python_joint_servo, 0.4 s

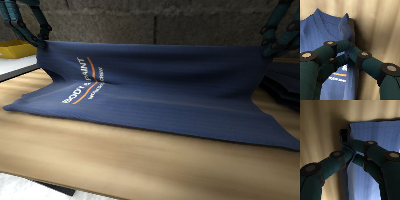R joints 83 69 -51 103 95 -102 -123, 466 -249 137, -12 1 -99, -99 6 12, 0, tips 0 -4 146, 12 9 147, -12 9 147. L joints 87 77 -60 84 -84 99 24, 515 378 139, -12 0 -99, 99 -7 -12, 0, tips 0 6 145, 12 -8 147, -12 -7 146. Torso joints 436. Base. Head 5 38. Camera 190 7 186, 79 7 -62, 9 -100 0
right.servo_j([1.454, 1.203, -0.898, 1.806, 1.659, -1.777, -2.143])
right.gripper.move(0.000)
right.move_thumb(0.000, -0.004, 0.146)
right.move_index(0.012, 0.009, 0.147)
right.move_middle(-0.012, 0.009, 0.147)
left.servo_j([1.511, 1.339, -1.044, 1.466, -1.472, 1.727, 0.415])
left.gripper.move(0.000)
left.move_thumb(0.000, 0.006, 0.145)
left.move_index(0.012, -0.008, 0.147)
left.move_middle(-0.012, -0.007, 0.146)
torso.move(0.436)
base.move(0.000, 0.000, 0.000)
head.move(0.085, 0.662)

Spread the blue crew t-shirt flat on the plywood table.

right.servo_j([1.451, 1.195, -0.902, 1.791, 1.650, -1.773, -2.153])
right.move_thumb(0.000, 0.020, 0.131)
right.move_index(0.012, -0.011, 0.137)
right.move_middle(-0.012, -0.011, 0.138)
left.servo_j([1.509, 1.330, -1.046, 1.453, -1.480, 1.722, 0.409])
left.move_thumb(0.000, -0.018, 0.131)
left.move_index(0.012, 0.012, 0.137)
left.move_middle(-0.012, 0.011, 0.137)
head.move(0.082, 0.662)
